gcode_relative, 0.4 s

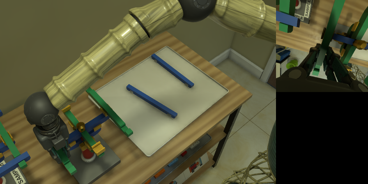R 812 293 274, 0 0 -100, -52 -86 0, 19. Base. Camera 420 650 1147, 22 -59 -78, -94 -34 0

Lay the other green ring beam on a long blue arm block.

G91 G1 X0.3 Y0.0 Z-3.0 A-0.1 B-0.2 C0.0 S9.5
